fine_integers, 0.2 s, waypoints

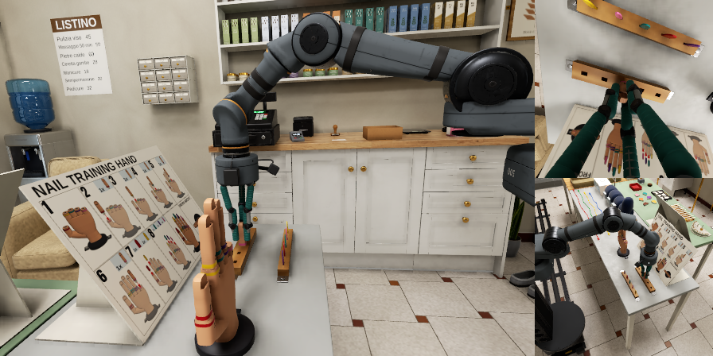R 681 -82 810, 0 0 -100, -94 35 0, 17. Base. Camera 409 575 1127, 28 -93 -24, -96 -28 -4
68139,-8215,80994,17941,-25789,-69,1672,0,0,0

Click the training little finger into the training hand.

68139,-8214,81694,17940,-25788,-84,872,-2,4,2
